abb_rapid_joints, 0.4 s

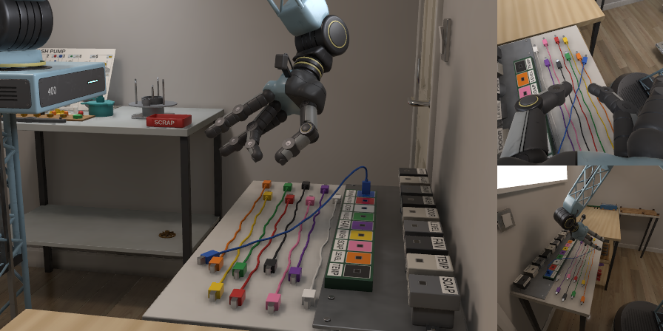R joints 20 48 30 104 118 -78 72, 641 -153 161, -27 -66 -70, -91 41 -3, 28, tips 0 -27 175, 30 124 157, 0 25 178, -30 125 157. Torso joints 597. Base. Camera 799 -1277 394, -17 96 -22, 98 17 0
MoveAbsJ [19.7,48.4,29.7,104.2,117.9,-78.2,71.8], vmax, fine, tool0;
g_MoveTo 27.9;
Set_thumb [0.0,-26.6,175.4];
Set_index [30.3,124.3,157.3];
Set_middle [0.0,24.7,178.4];
Set_ring [-30.3,125.1,156.6];
Set_torso [596.9];
Set_base [0.0,0.0,0.0];

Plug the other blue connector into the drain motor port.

MoveAbsJ [29.1,47.1,28.6,108.5,118.5,-71.2,72.0], vmax, fine, tool0;
Set_thumb [0.0,-27.0,175.5];
Set_index [30.3,124.3,157.5];
Set_middle [0.0,24.5,178.4];
Set_ring [-30.3,125.6,156.2];
